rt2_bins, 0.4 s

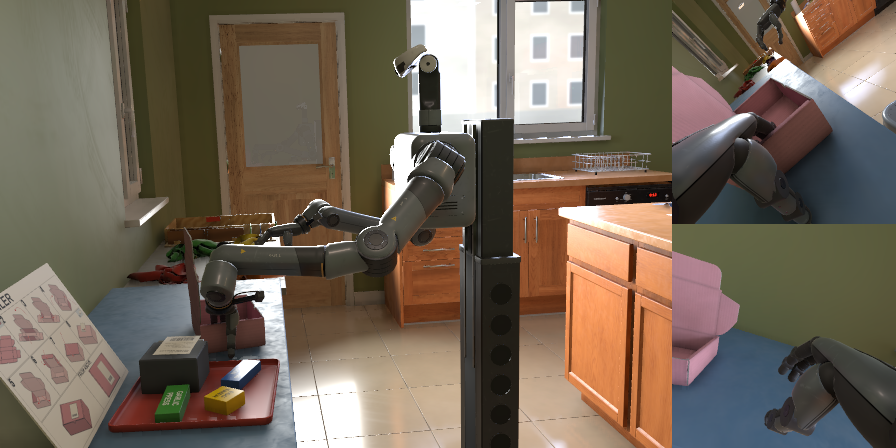R 506 -222 930, 36 37 -86, 93 -12 34, 52, tips 17 12 124, 27 81 125, 6 81 125, -16 81 121. L 610 240 826, 0 -12 -99, -9 99 -12, 96, tips 17 8 123, 29 -105 124, 6 -104 125, -18 -102 122. Base. Camera 485 1763 1351, -9 -98 -16, -99 10 -4

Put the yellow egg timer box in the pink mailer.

0 128 128 128 128 128 128 118 128 128 128 128 128 128 128 128 128 128 128 128 128 128 152 128 128 128 10 128 128 128 128 131 129 128 129 128 128 128 128 128 128 128
